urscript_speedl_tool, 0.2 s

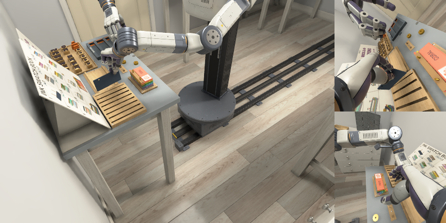R -215 480 932, 41 89 -17, -2 -17 -98, 74, tips 15 2 125, 21 91 126, 4 91 125, -12 92 122, -28 94 108. L -267 560 792, -31 95 -8, 54 10 -83, 0, tips 15 -41 124, 23 -54 125, 5 -53 125, -10 -41 57, -22 -41 51. Base. Camera 1467, -5 72 69, 100 6 0

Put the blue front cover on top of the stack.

speedl(in_tool([0.000, 0.000, 0.000, 0.00, 0.00, 0.00]), a=5) # right
rq_move(59) # right
set_thumb([0.000, 0.000, 0.000]) # right
set_index([0.000, 0.000, 0.000]) # right
set_middle([0.000, 0.000, 0.000]) # right
set_ring([0.000, 0.000, 0.000]) # right
set_little([0.000, 0.000, 0.000]) # right
speedl(in_tool([0.002, 0.004, -0.143, 0.39, 0.21, -0.10]), a=5) # left
rq_move(254) # left
set_thumb([0.000, 0.000, 0.000]) # left
set_index([0.000, 0.000, 0.000]) # left
set_middle([0.000, 0.000, 0.000]) # left
set_ring([0.000, 0.000, 0.000]) # left
set_little([0.000, 0.000, 0.000]) # left
set_base([0.000, 0.000, 0.00])
